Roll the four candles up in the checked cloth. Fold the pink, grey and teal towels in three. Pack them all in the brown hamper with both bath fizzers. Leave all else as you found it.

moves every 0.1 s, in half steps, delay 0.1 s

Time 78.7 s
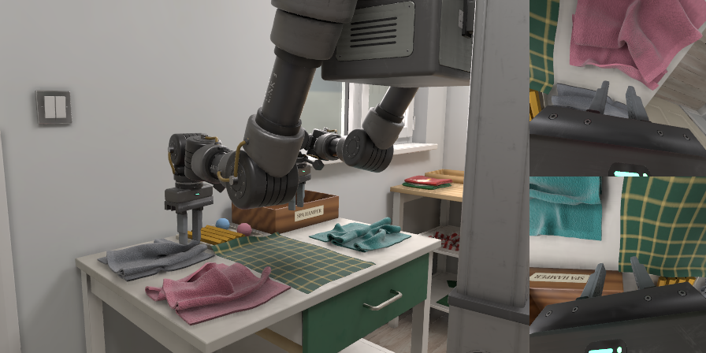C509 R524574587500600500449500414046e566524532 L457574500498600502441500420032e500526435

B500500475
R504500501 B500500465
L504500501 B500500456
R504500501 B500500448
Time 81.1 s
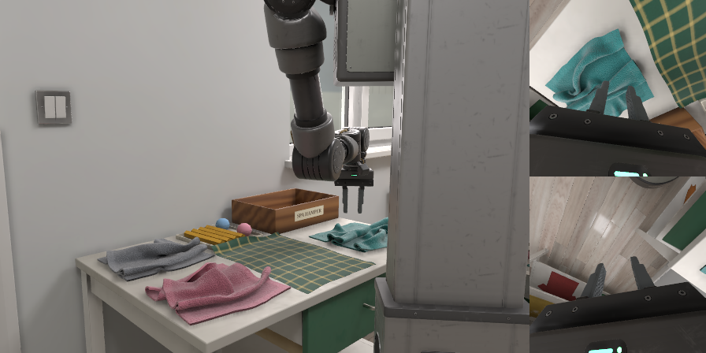C509 R675574560500600500400500500046e649524496 L567574574500600502401500510032e532526504

R497498501 L496500500
B501500500
B502500501
B503500501
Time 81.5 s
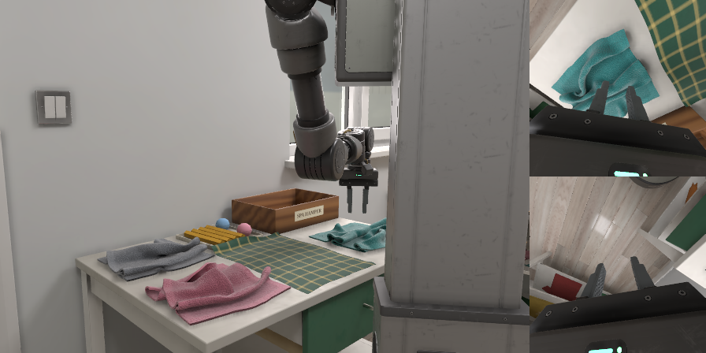C509 R677574558500600500400500502046e650524495 L569574575500600502401500512032e533526505

B504500501
B505500500
B506500500
B507500500
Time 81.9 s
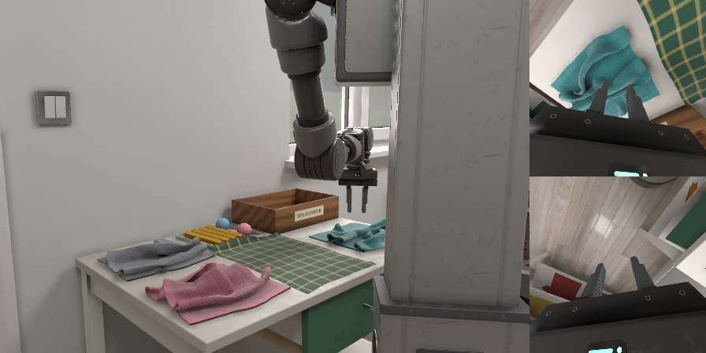C509 R677574560500600500400500502046e650524497 L569574576500600502401500512032e533526506

B508500500
B509500500
B510500500
B510500500
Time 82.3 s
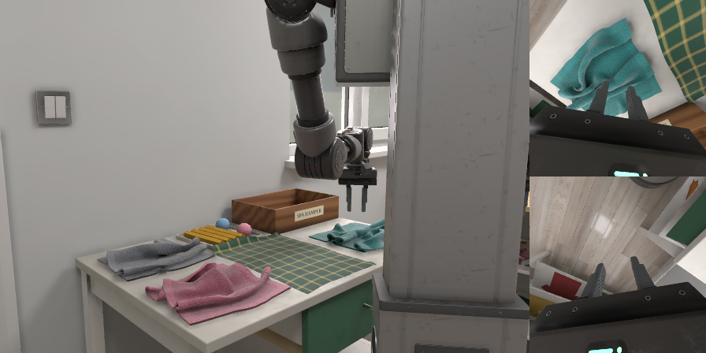C509 R678574563500600500400500502046e651524500 L569574580500600502401500512032e533526509

B510500500
R500500500 B510500500
B511500500
B511500500
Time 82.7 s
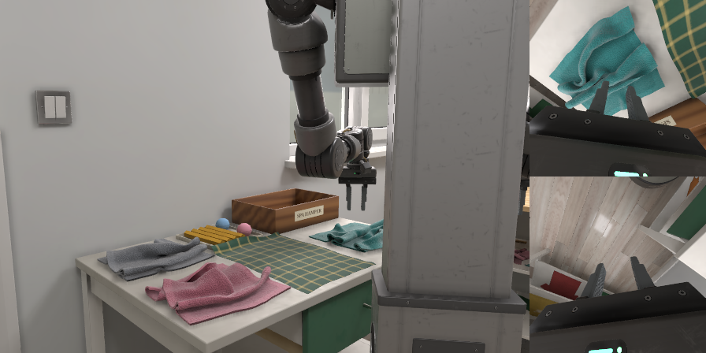C509 R678574568500600500400500502046e651524504 L570574584500600502401500512032e534526514

B511500500
B511500500
B511500500
B510500500
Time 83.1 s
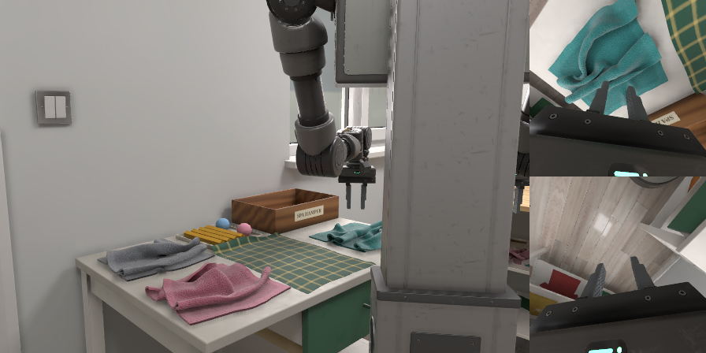C509 R679574572500600500400500502046e652524509 L570574589500600502401500512032e535526518

B510500500
B509500500
B509500500
B508500500
